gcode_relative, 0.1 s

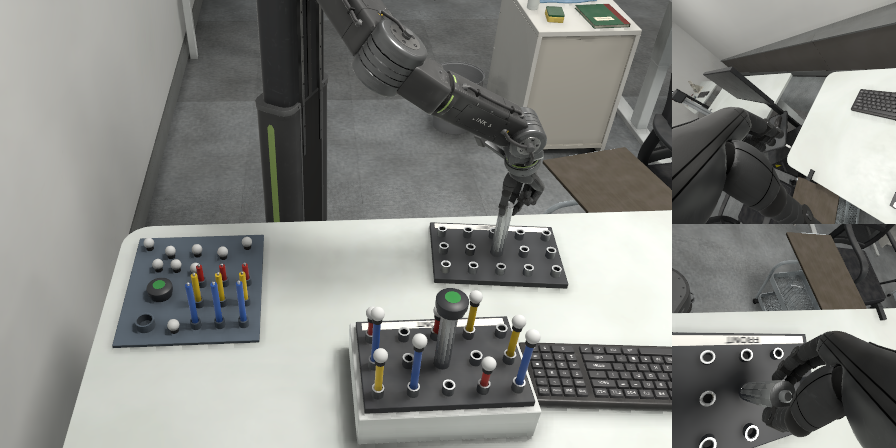R 514 -224 127, -12 -33 -93, 31 88 -35, 23, tips 12 21 105, 20 57 105, 6 57 105, -8 33 51, -18 33 46. L 565 -68 613, 0 0 -100, -100 0 0, 81, tips 13 10 103, 18 -89 104, 3 -90 105, -11 -90 102, -24 -88 86. Base. Camera 677 -1301 957, -35 68 -64, 89 46 1

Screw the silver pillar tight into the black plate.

T1 G91 G1 X0.6 Y0.1 Z-0.2 A0.0 B-0.1 C-12.7 S8.6
T1 M100 (thumb) 1.1 -0.2 -0.1
